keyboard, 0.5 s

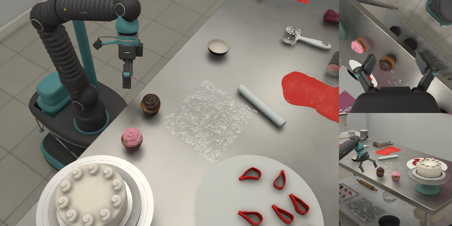R -107 822 708, -2 90 -44, -3 44 90, 96. Camera 1800, 3 81 58, 100 -4 0

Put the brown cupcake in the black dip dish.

> d25 r20 s10 k23 q32 j17
